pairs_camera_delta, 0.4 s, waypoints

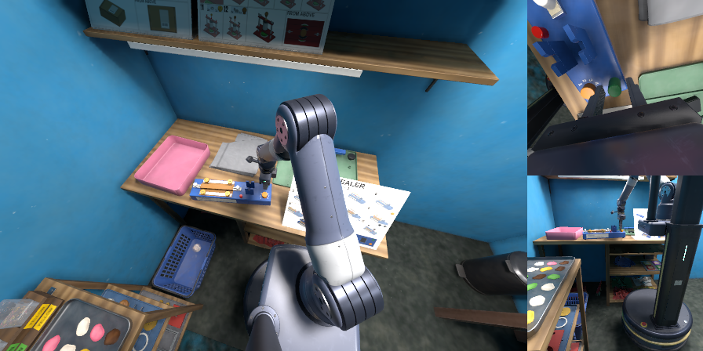R 13 37 858, 0 55 83, 18 -82 55, 41. Base. Head 14 56. Camera 1605, 0 -56 -83

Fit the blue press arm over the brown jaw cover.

position x=+1 y=-4 z=-5 rotation rx=-0.1 ry=-0.5 rz=-0.8 grip=+5 | base forward=+0 left=+0 turn_left=+0.0
